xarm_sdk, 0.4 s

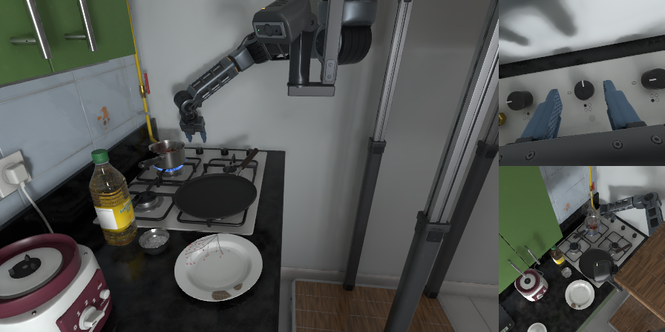R 845 -310 945, 1 -48 -88, -100 -1 0, 56. Camera 447 864 1424, 12 -88 -46, -99 -13 -2
arm.set_servo_cartesian([845.3, -310.0, 945.5, -179.8, -28.6, -89.5])
arm.set_gripper_position(508)

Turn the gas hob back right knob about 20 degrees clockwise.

arm.set_servo_cartesian([845.2, -317.6, 924.5, -179.8, -29.0, -89.6])
arm.set_gripper_position(481)
